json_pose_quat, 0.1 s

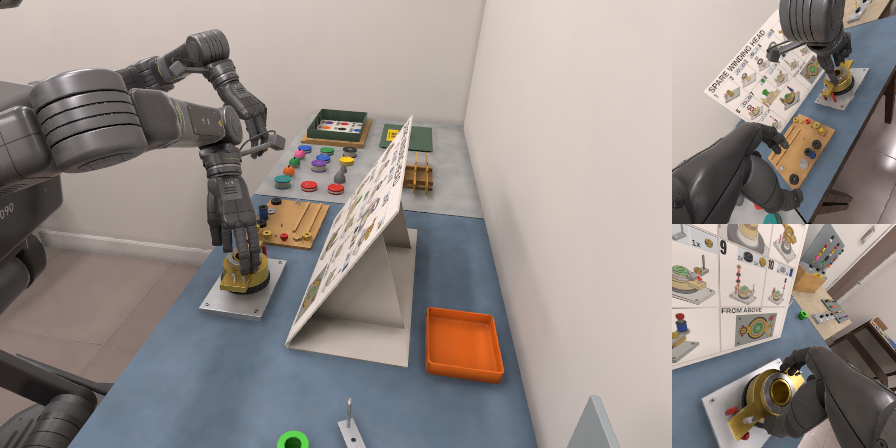R 477 -19 75, 0 0 -100, 35 -94 0, 68, tips 15 6 124, 24 88 125, 6 90 125, -10 41 66, -22 39 59. L 434 274 163, 0 0 -100, -81 58 0, 61, tips 15 -9 124, 24 -85 126, 6 -85 125, -10 -40 66, -21 -40 59. Base. Camera 619 -703 533, 2 87 -50, 100 -1 3
{"right": {"position": [0.477, -0.019, 0.075], "rotation": [0.001, 0.985, 0.175, -0.002], "gripper": 0.068, "thumb": [0.015, 0.006, 0.124], "index": [0.024, 0.088, 0.125], "middle": [0.006, 0.090, 0.125], "ring": [-0.010, 0.041, 0.066], "little": [-0.022, 0.039, 0.059]}, "left": {"position": [0.434, 0.274, 0.163], "rotation": [0.001, -0.458, 0.889, 0.000], "gripper": 0.061, "thumb": [0.015, -0.009, 0.124], "index": [0.024, -0.085, 0.126], "middle": [0.006, -0.085, 0.125], "ring": [-0.010, -0.040, 0.066], "little": [-0.021, -0.040, 0.059]}, "base": [0.000, 0.000, 0.000]}

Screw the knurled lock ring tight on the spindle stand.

{"right": {"position": [0.476, -0.019, 0.076], "rotation": [-0.002, 0.942, 0.335, -0.001], "gripper": 0.063, "thumb": [0.015, 0.011, 0.124], "index": [0.023, 0.085, 0.125], "middle": [0.006, 0.087, 0.125]}, "left": {"position": [0.434, 0.274, 0.162], "rotation": [0.001, -0.458, 0.889, 0.001], "little": [-0.022, -0.040, 0.059]}}
